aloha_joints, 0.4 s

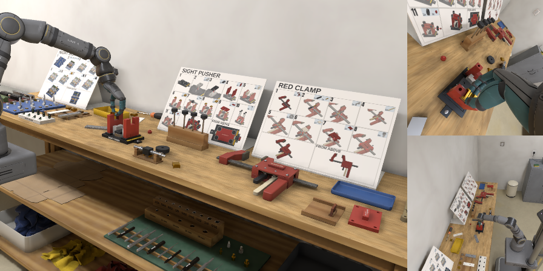R joints -23 22 -43 95 -9 59 79, 482 -149 99, 4 22 -98, -1 -98 -22, 12, tips 13 26 104, 20 51 105, 5 51 105. Torso joints 494. Base. Camera -455 -1148 422, 81 51 -28, 55 -83 7
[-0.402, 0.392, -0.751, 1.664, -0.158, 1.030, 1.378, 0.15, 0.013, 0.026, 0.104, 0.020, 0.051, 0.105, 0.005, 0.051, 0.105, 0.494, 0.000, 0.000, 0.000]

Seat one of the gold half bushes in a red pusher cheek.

[-0.398, 0.400, -0.748, 1.665, -0.153, 1.023, 1.376, 0.00, 0.014, 0.035, 0.102, 0.019, 0.049, 0.105, 0.005, 0.047, 0.104, 0.494, 0.000, 0.000, 0.000]
